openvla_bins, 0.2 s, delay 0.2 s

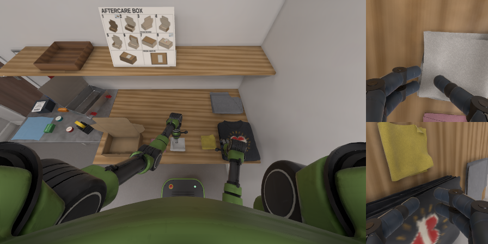R 289 162 890, 0 -18 98, 1 -98 -18, 20, tips 0 -19 145, 12 18 146, -12 18 146. L -49 129 1015, 0 40 92, -1 92 -40, 17, tips 0 18 146, 12 -16 147, -12 -17 147. Base. Head 0 60. Camera 994, 0 -50 -87

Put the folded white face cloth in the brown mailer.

128 128 127 128 128 128 40 128 128 128 128 128 128 128 128 128 128 128 127 128 128 128 36 128 128 128 128 128 128 128 128 128 128 128 128 128 128
